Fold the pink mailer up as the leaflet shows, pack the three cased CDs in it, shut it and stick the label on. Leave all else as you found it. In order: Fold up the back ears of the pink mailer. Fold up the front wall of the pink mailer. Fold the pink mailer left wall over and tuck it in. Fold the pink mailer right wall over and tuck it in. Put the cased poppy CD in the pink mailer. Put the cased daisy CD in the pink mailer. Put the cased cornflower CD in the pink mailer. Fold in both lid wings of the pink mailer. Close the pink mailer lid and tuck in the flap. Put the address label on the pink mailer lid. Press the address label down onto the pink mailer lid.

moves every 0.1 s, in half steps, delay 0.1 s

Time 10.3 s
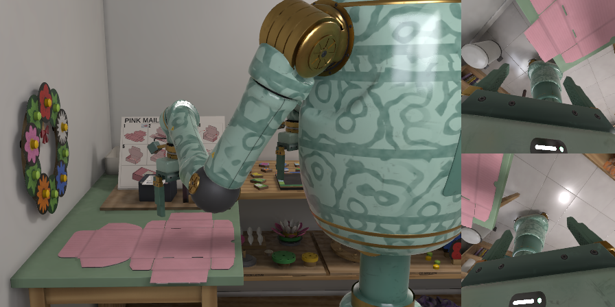C513 R546598610497600498576504565110e619544600 L468600542500600501576500565110e491567476

B513472531
B517465539
R502500501 B521459547
B524453555
B527448560
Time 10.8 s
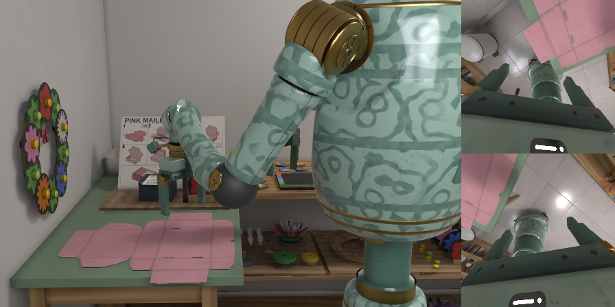C513 R536598623497600498566504575110e611544620 L469600544500600501566500575110e500567482

B529444565
B531440569
B532438571
B533437572
B533437573
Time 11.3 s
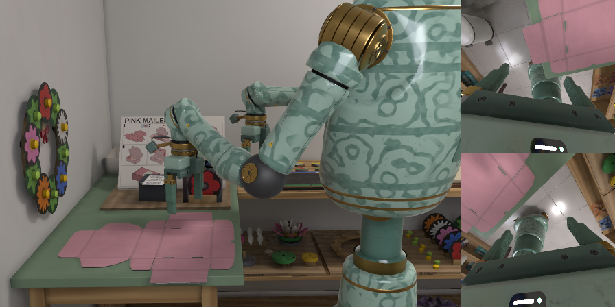C513 R515598642498600497545504589110e589544657 L470600550499600500545500589110e515567496

B533437573
B532439571
B531442568
B528446563
B525451557
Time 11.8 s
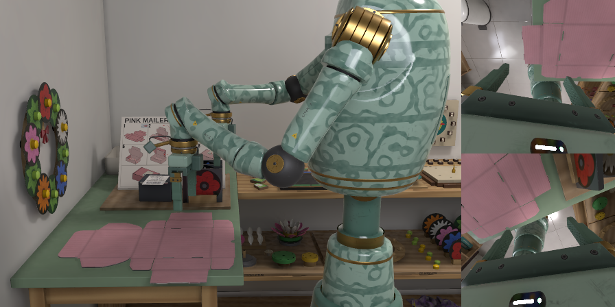C513 R489598656499600496520504598110e556544690 L469600555499600500520500598110e526567515

B522455551
B519461544
B515468536
B512475528
R502498496 B508483519
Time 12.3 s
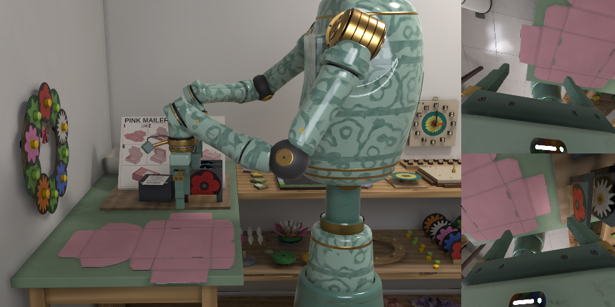C513 R470599662500600496504504600110e529544707 L468600559499600500504500600110e531567529

B504492510
hold
hold
hold
hold
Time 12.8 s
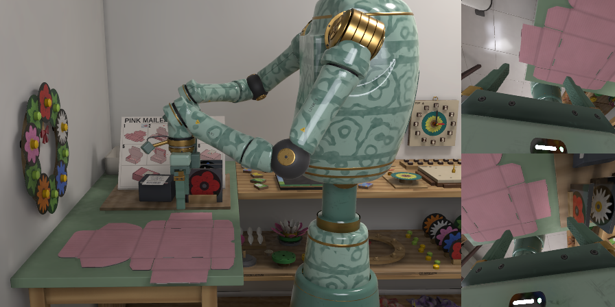C513 R468598661500600496501504600110e523544709 L468600558499600500501500600110e532567532

R497500503500500500476 L497498497500500500476
R486498502500498500500 L486494474503498499500
R473498501 L473488454507498499500
R478498501 L477490463
hold
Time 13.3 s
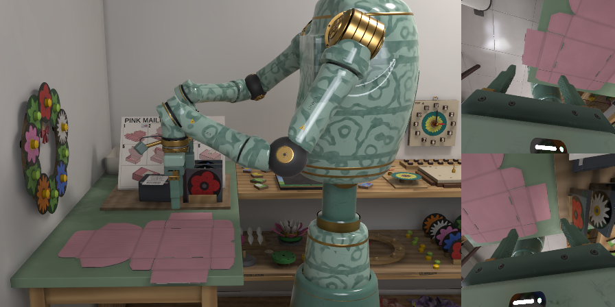C513 R464598662500600496500504600086e522544708 L464598552500600503500497600086e530565529

hold
hold
hold
hold
hold
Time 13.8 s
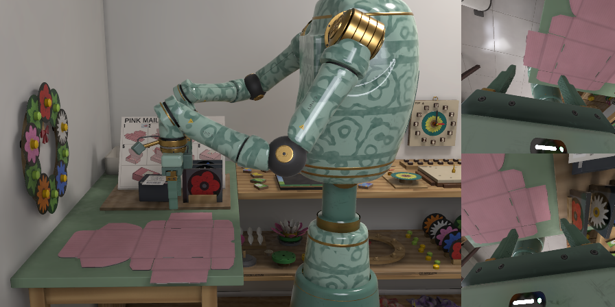C513 R464598662500600496500504600086e521543708 L464598552500600503500497600086e530565528

hold
R502502501 L502502501
R500512500e495504502 L500512500e495504482
R500526500e492514507 L500526500e490512465
R500538500e491526509 L501538498e488522459
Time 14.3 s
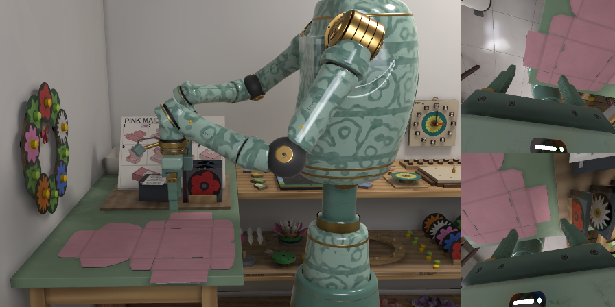C513 R463600662500600496500504600086e521544708 L464600552500600503500497600086e529565527

R500546500e492534507 L501548498e489526462
R503552499e494538504 L500552500501500498500e490526465
R502546501e494538504 L502548501e489526471
R500540500e494536504 L502542501e491528476
R500540500e492536503 L501540498e493530477
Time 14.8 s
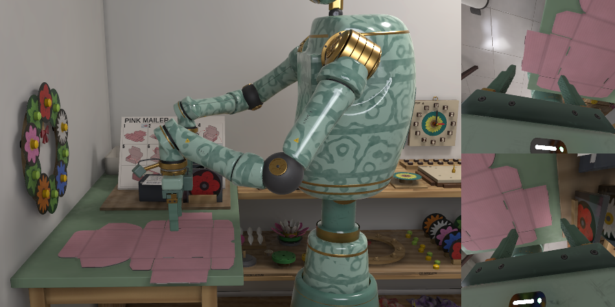C513 R464613662500600496500504600086e519553710 L464613552501600503500497600086e527571518

R500542500501500498500e493536506 L500540500e490530478
R502542501e493538506 L500542500e490530478
R500540500e495538506 L500542500e490528478
R500540500e495538506 L503540499e490528478
R503542499e494536508 L501540498e489526477
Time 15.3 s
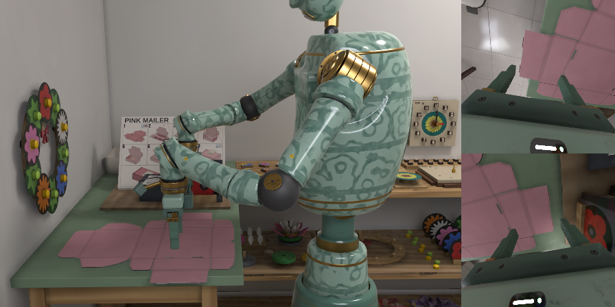C513 R463624662500600497500503600086e518563711 L463624552501600503500497600086e524579512

R503542499e494536508 L502542501e488526479
R500538500e494536508 L500538500e488524479
R500536500e494534508 L500536500e486522478
R502534501e493532510 L501534498e485518475
R500526500e491528511 L503526499e481514474
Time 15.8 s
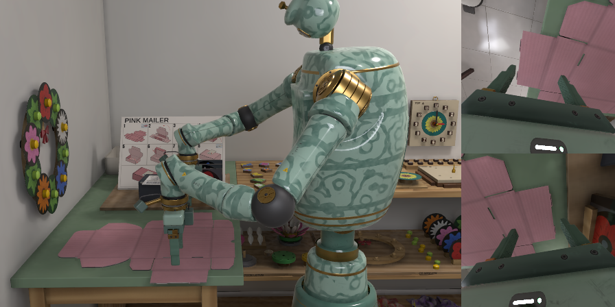C513 R464635662500600497500503600086e516572713 L463635552500600503500497600086e521586506

R500512500499498502500e493514510 L502512501e484500477
L500502500e489490486
R500496500
hold
hold
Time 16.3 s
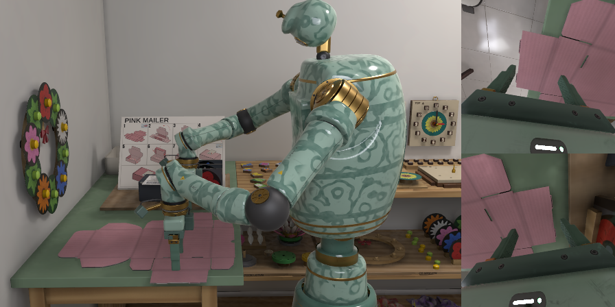C513 R463637662500600496499504600086e514576715 L464637552500600503500497600086e517586502

hold
R504522500500502500500 L504518495
R507540499501504498500 L507536490501500503500
R505544498 L506540492
R503536499 L502534496
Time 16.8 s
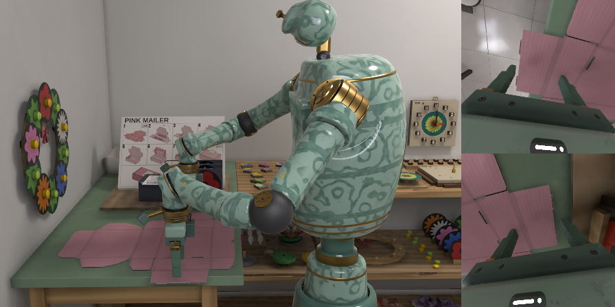C513 R464643662501600497501503600086e515578714 L464642550500600504500496600086e519588502

R500528500 L502528501
R501522498 L502524501
R502514501
hold
hold
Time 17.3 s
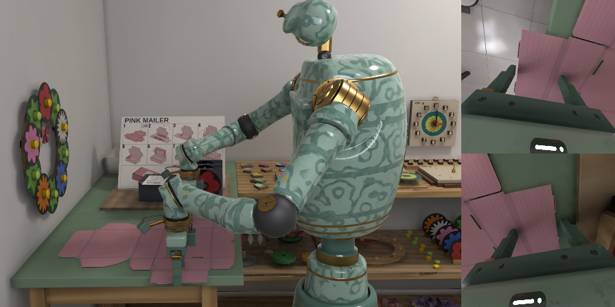C513 R464647662500600498502502600086e515580712 L464647550499600505500495600086e521590503

R501516498498500499473 L500512500496500498473
L500514500
R502520496 L501516503
R501520494501500498500 L502522510496502498500
R501516494512500497500 L500516509484502497500
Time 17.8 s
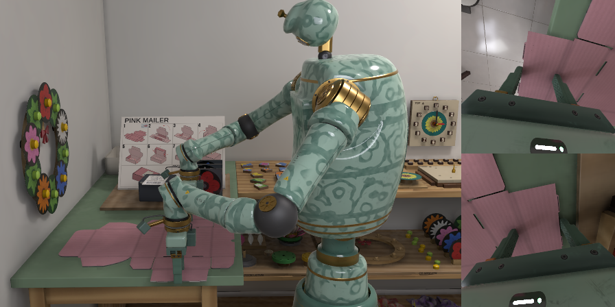C513 R464647662500600498501502600086e515580712 L464647550499600504500496600062e521590503

R501510494528500497500 L500510509469502497500
R502508486536498499500 L501506512463502499500
R502506481538498498500 L500504513463502499500
R503506479537498497500 L500504513463502499500
R502506477534498498500 L500504515463502499500
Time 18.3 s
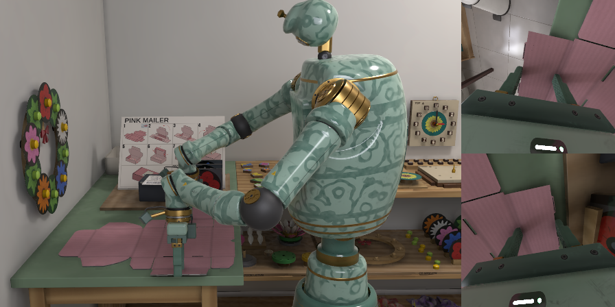C513 R464644663500597525502475597066e509579705 L464644550500597476499524597061e514589509

R502506477534498498500 L500504515463504499500
R503506475534498498504 L501502518465504499500
R501508474531496499500 L501504518465502499500e460480554
R502508472529496498500 L500504520466502498500e454468558
R502510472529496498500 L500506520466502498500e456466561
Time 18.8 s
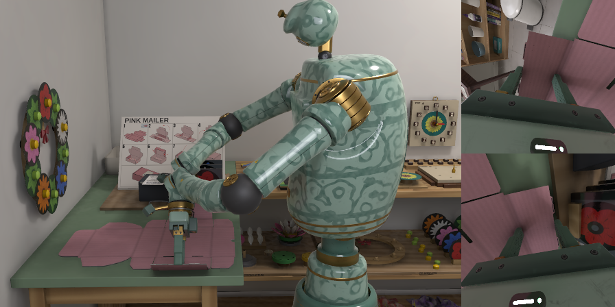C513 R464641661501581558503442581063e499576690 L464641552500583444499556583061e504585521

R501506474525496498500 L499504517471504500500e464468560
R502496481503496497500e485478480 L498490510492504498500e476466520
R502484490479496497513 L499478502514502498514e487466470
R501482503457498498500 L500478491538500498500e505470421
R496484514447500500517 L498484486553500500528e529488403
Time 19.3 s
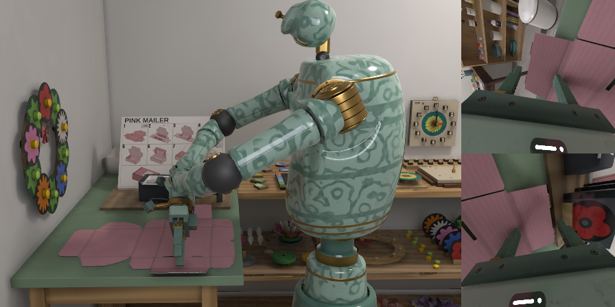C513 R464638659501576565501435576074e493571681 L464638553500576436500564576074e494574529

R461488500453500501500 L462488502547500502500
R420494478467500500500 L419494522533500500500
R397498466474500499500 L398500535525500498500
R397498461475500502500 L398498539524500500500
R424504459471500502500 L424504542530500501500
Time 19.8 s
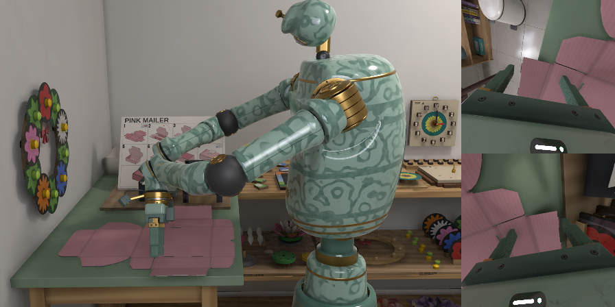C513 R447636655502594534501466594091e497572689 L447636557501594466500534594092e496573521

R452514456462500502500 L453514545539500502500
R476526452455500501500 L477526549546500501500
R492528450453500502500 L493528549547500502500
R500518467468500503500 L500518533532500502500
hold
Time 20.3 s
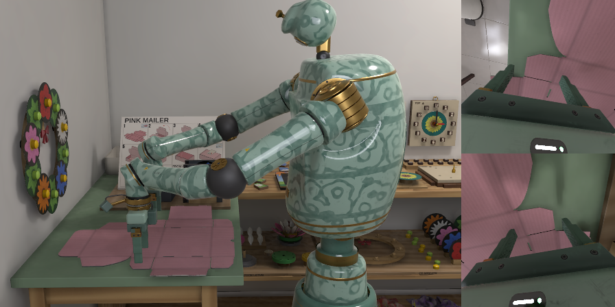C513 R438641644500600499502501600091e497576684 L438640569500600501500499600092e497577527

hold
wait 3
L503502499
R503500499
L503500499
hold
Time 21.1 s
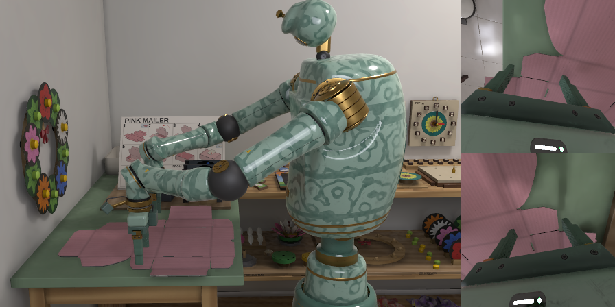C513 R438641643500600497501503600091e498577685 L438641569500600504500496600092e497578526

hold
hold
R502514505 L501514507
R502528510 L501528512
R501530507 L500530509
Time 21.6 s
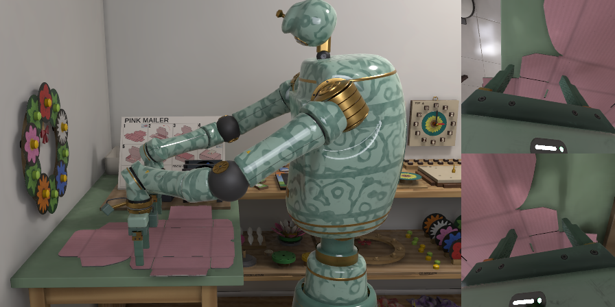C513 R438642644500600497502503600091e498577685 L438642570500600504500496600092e497578526

R499524502 L500524504
R503522499 L501520498
R503520499500500500473 L501520498500500500473
R501520498 L502520501
R501520498
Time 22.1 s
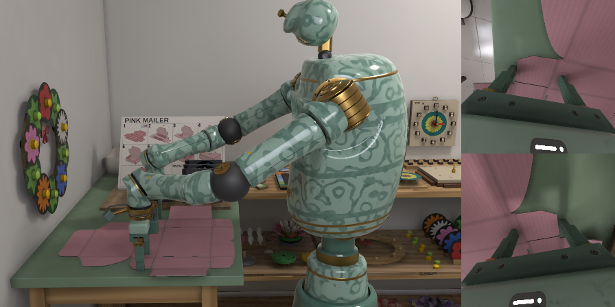C513 R438647645499600497502503600074e498579683 L438646570499600503500497600074e498580530

L501522512
R501522487
L500522513
R501522487499500497505 L500522513501502498505
hold
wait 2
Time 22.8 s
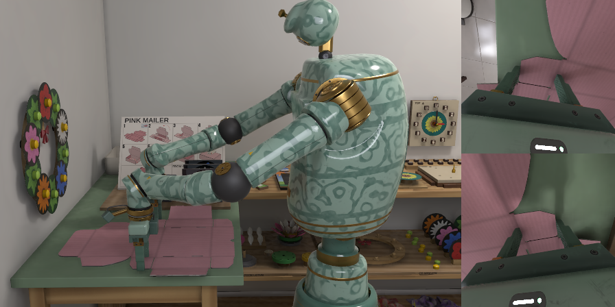C513 R438647645500600497502503600069e498579683 L438647570499600504500496600070e498580529

hold
L500514513485502500500
L500506513468502498500
L501502516461502500500
L501502518461502500500
L500502520462502500500
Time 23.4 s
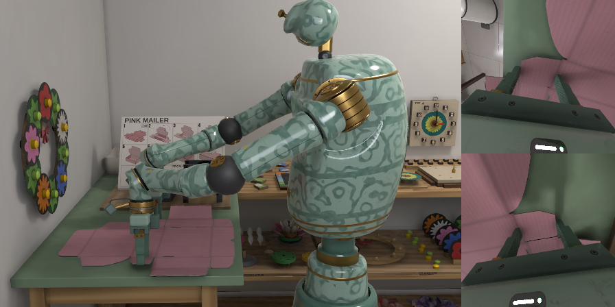C513 R438647645500600497502503600069e498579683 L438644570499598481500519598069e495578536

L500502520462502500500
L499502522465502499500
L499504522467502500500
L499506522473502501500
L497508521480502500500
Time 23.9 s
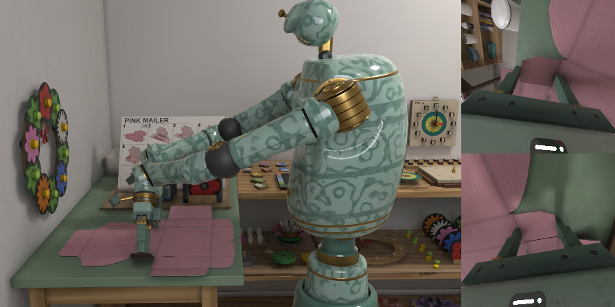C513 R438647645500600497502503600069e498579683 L439641572500585447500553585068e494574558

L498508519487502500500e531480615
L499508517496500498500e516492551
L501504512507500499500e484514444
L501494507516500499500e473522402
L502486501518502499500
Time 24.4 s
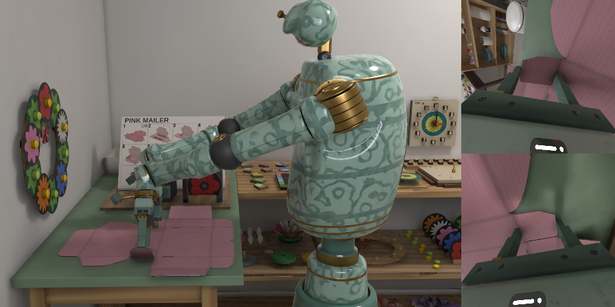C513 R438647645500600497502503600069e498579683 L439639573499580440500560580066e496572571

R501516489511500501500 L499490493529500500500
R501510489527500499500 L498496481545500499533
R502504490540500499500 L498516479554500496500
R504502491544500500500 L500540487556500497500
R503502493542500500500 L499546497554500498500
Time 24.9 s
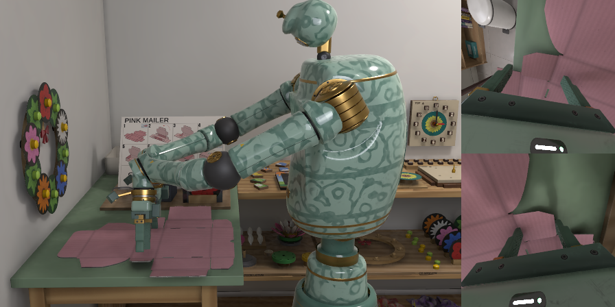C513 R438645644500599515501485599066e496577678 L439639570500596472501528596098e494576543

R503500493542500500500 L498534504553500500500
R502500492542500500500 L498520504538500500500
R502500492542500500500
R502502492538500500500 L499502502504500500500
R502504492531500499500 L500502500
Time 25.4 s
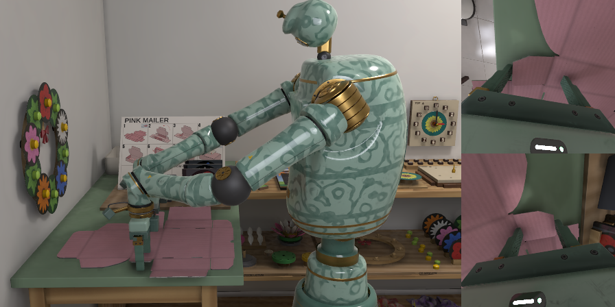C513 R438642642501587549501451587065e494574657 L439645571500600502501498600098e499582530

R501506494522500499510e531480375
R504506495510500498500e518492442
R504498500497500501500
R503492503490500502491
R502484510484500501500
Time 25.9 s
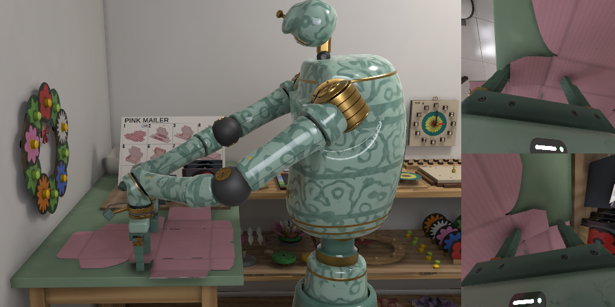C513 R438640641501581559501441581075e496572643 L439646570500600503501497600098e499582529

R502484514469500501500
R504494520452500500533
R502522519444500498500
R502544510444500498500
R503544499447500500500
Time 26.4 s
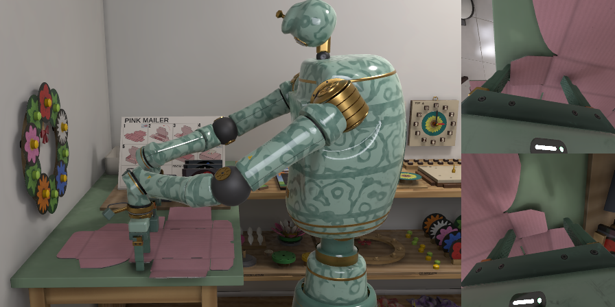C513 R438639645501595530501470595097e495576671 L439645571500600503501497600098e499582529

R502528492451500502500 L501498503
R500504480469500501500 L501490518
R499484469487500500500 L501480531
R500458461487500500500 L501460536511500501500
R502442461478502499500 L501442536522498499500
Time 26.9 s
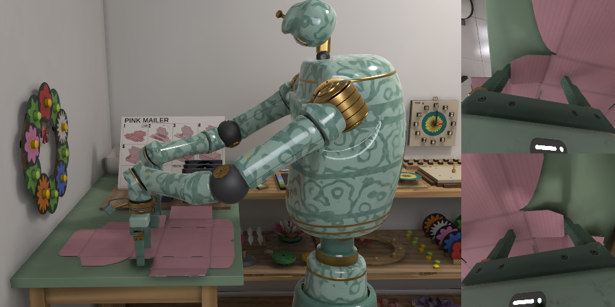C513 R438644641500600497501503600097e499581681 L439643574500600503501497600098e498581531

R503442451470500499500 L502442547529500500500
R499456453471500500500 L501456545530500501500
R500468458471500500500 L500468542531500499500
R501480463471500500483 L501480536529500498482
R502496472473500501500 L502494529527500499500
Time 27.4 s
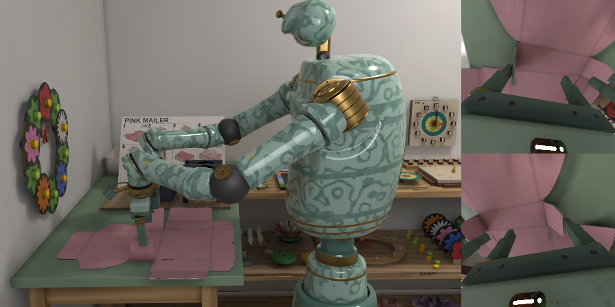C513 R438631630499596472501528596096e499579684 L439630585500596529501471596098e498580528

R502508477474500499473 L502508525524500500460
R501520478476500500500 L502522521524500500476
R501528478476500500482 L500528520524500500480
R501530478478500501500 L502532519522500501500
R500528480480500500496 L502530521520500500496
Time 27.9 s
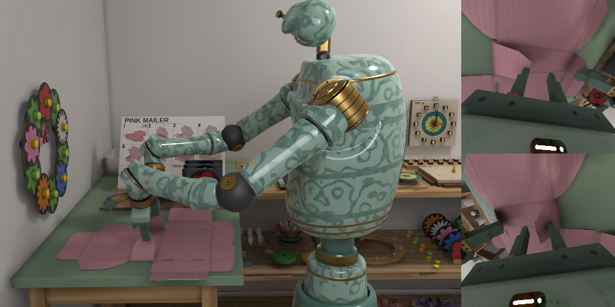C513 R438635623500587451501549587038e502585684 L439634592500587549501451587038e501585529

R502526486485500500500 L501526516515500500500
R502522490490500502500 L502520510511500501500
R502518496496502500500 L500512504
R502514501
L499500502
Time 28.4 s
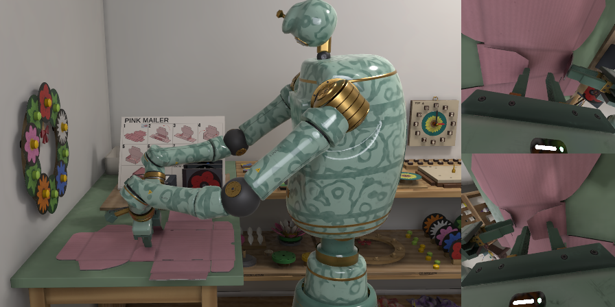C513 R438639620499582442501558582034e504588681 L439640595500581558501442581034e504589531

hold
hold
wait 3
L500498500
hold
hold
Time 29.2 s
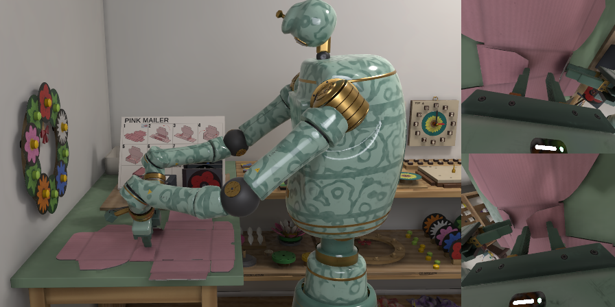C513 R438640620499582442502558582033e504588681 L439640595500582558501442582034e504589531

L500500500
hold
hold
R500456524506498501500 L500456476494500499500
R502416547515498500500 L501416454487500500500
R513410552518490504500 L509410451482508505500
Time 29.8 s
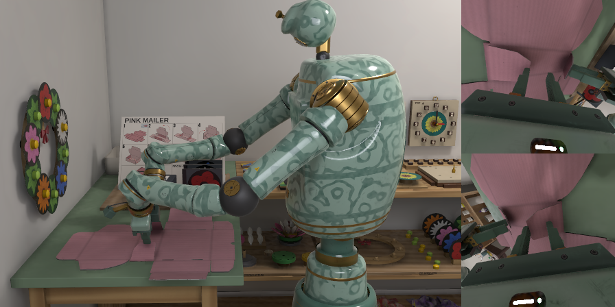C513 R438637622499583444501556583033e504587683 L439637593500582557501443582034e503588529

R529434542518480508540 L519432464481520507500
R544468529518466513540 L527466484482536511500
R558492518518454517536 L536490499484548517500
R567504513519448520500 L543502507483554518500
R570504510519446520500 L543502507482554520500
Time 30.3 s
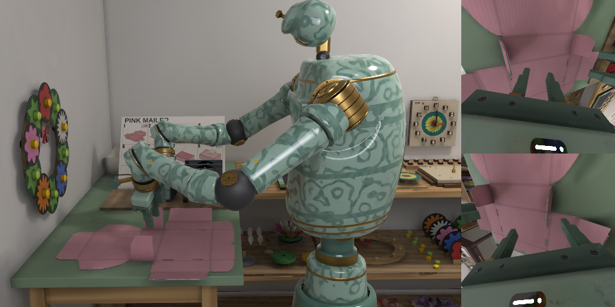C513 R448624632501592460472538588087e505582695 L445623586503591541531460586034e501582521

R569506508519444520500 L543502507482554520500
R568508505519444520500 L541504508485554519500
R567514498518444517500 L536506508485554519500
R569520490517444512500 L533510511483554518528e503510512
R571526480516444509500 L523520513483556514500
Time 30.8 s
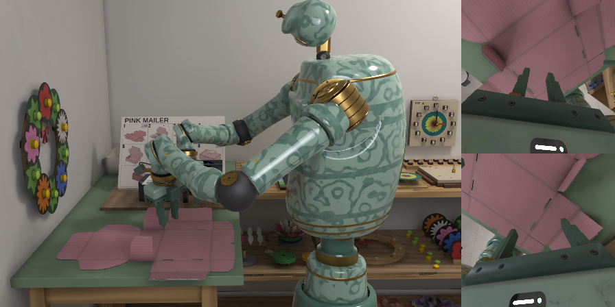C513 R466627633500598478427515567087e509583701 L455624588501597524575484564034e502582521

R570528473516444509500 L510528516484556510500
R569530470516442509500 L501536518485556509500
R567530469516442509500 L495540520484556506500
R567530469516444509500 L493542521484556506500
R563528469514448508500 L491538520486552507500
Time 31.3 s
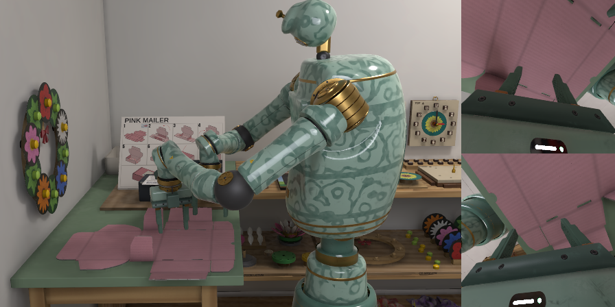C513 R484635626499600493402500521087e511588697 L457633593501600508598497519062e501585530

R540518481508468506500e506518478 L495526511491532505500
Re506510492 L498508504497512503500
R503500499500498500500
hold
hold
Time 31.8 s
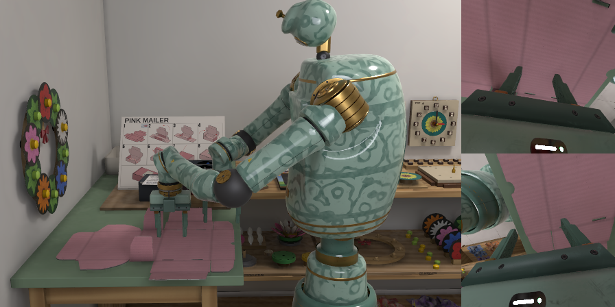C513 R491638622496600498400496501087e511591693 L456638595499600502600501499062e500585536

R500512480 L500510480
R501524465 L501520463
R501528470 L503524470
R501526489 L502524490
R502524501 L501526503
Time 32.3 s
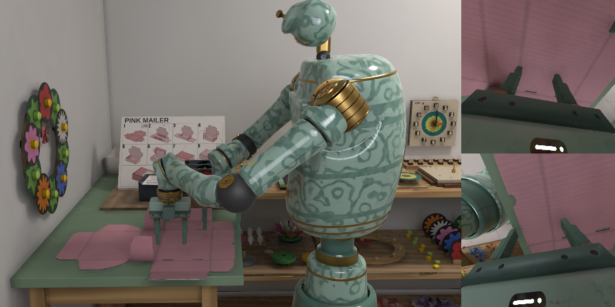C513 R490642617496600498400496501087e511593688 L456641590499600503600501499062e502587533

R502522501 L501524503
R501522498 L500524500
R501520498500500500474 L501524498
L502518501
R497512501
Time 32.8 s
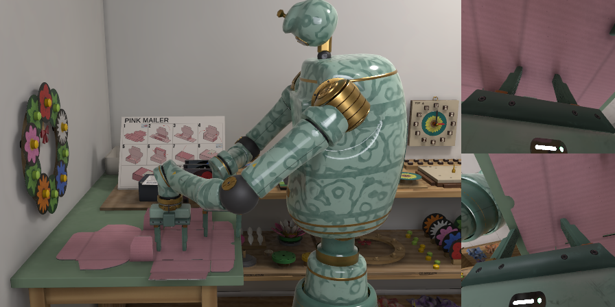C513 R491647617497600498400497501074e514596687 L455646590499600503600501499062e503589534

hold
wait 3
R489512499
R488512501499502497500
R488506501499502482500
R486500502501500465500
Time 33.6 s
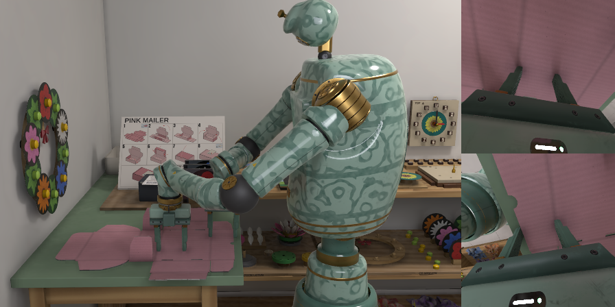C513 R491648617497600498400497501064e514596687 L455646590499600502600501499062e503589535

R486496502500500458500
R486496502498500457500
R487494500499500455500
R487494500501500454500e475484464
R486492502500500456500e477484459
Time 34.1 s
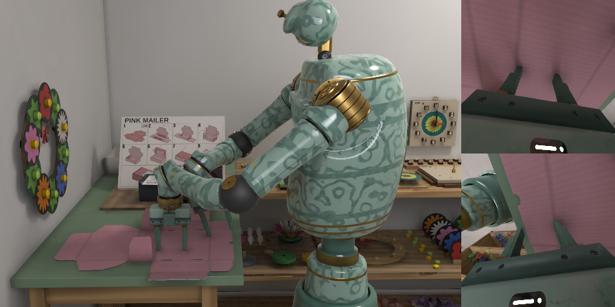C513 R490644617532595497405532500060e506590682 L455646590499600502600501499062e503589534

R484494501500500458500
R483494503501500459500
R483494503501500463500
R489484504500500485500
R498472504499500511500
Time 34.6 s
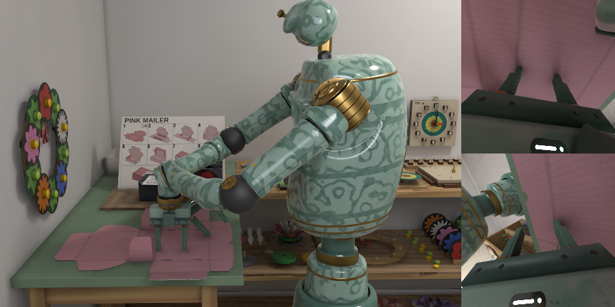C513 R488641617566575497425566500059e500584670 L455646590499600502600501499062e503589534

R511474501499500535500
R517488501500500553533
R516518499499502559500e539536555
R510542498498502561500e550550539
R503544497498502561500e551548528
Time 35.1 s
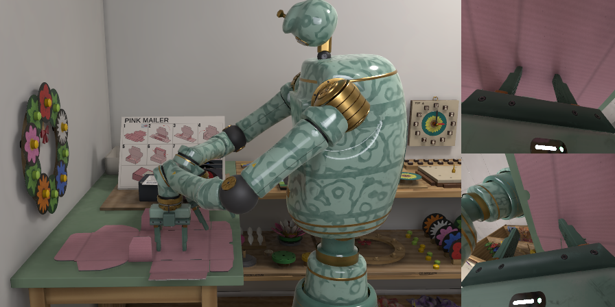C513 R490638618538593498407538500093e503586682 L455646590499600502600501499062e503589534

R495532497500502557500e545538521
R478516499499500535500
R467500500500500515500
R466476502499500511500
R473458501500500513500
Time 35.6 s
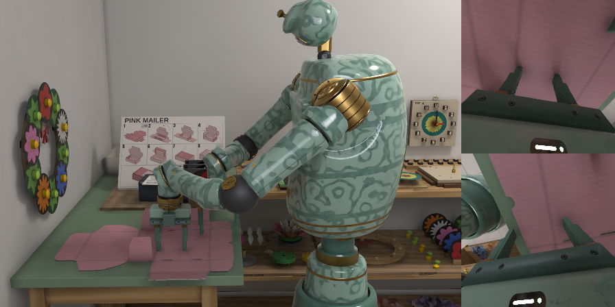C513 R489645617500600497400500501094e512594686 L455646590499600502600501499062e503588534

R472456503501500518500
R466462502501500518500
R458470500
R451478502
R445488501501500494500
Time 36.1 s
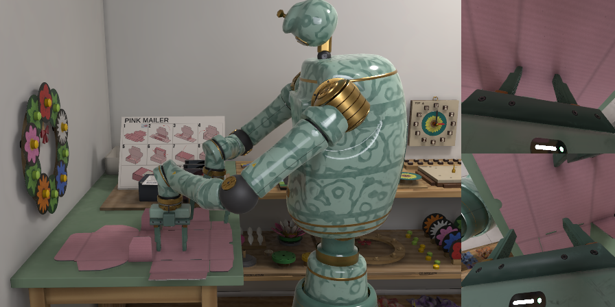C513 R479634618486599498401486501094e507589687 L455646590499600502600501499062e503588534

R443498500500500485500
R443510500499500482500
R447522500499500482500
R456528500
R470524499
